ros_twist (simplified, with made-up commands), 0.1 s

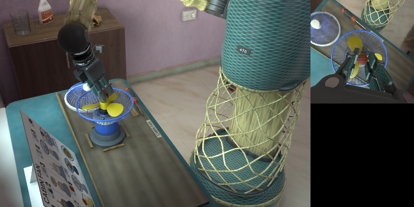R 783 -196 217, -35 4 -94, 7 100 1, 26. Camera 1384 552 864, -61 -53 -59, -66 75 2

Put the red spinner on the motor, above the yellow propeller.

twist: {linear: {x: -0.003, y: -0.002, z: -0.023}, angular: {x: 0.00, y: 0.00, z: 0.00}}
gripper: {position: 0.000}
